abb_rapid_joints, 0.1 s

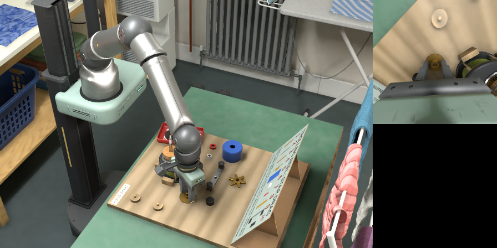R joints 29 47 -8 77 7 56 -97, 560 -343 34, 0 0 -100, -86 52 0, 32. Torso joints 527. Camera 992 -1269 1190, -32 69 -65, 91 42 -1
MoveAbsJ [28.5,47.2,-8.0,77.3,7.2,55.9,-97.0], vmax, fine, tool0;
g_MoveTo 32.3;
Set_torso [527.2];

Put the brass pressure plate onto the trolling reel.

g_MoveTo 17.2;
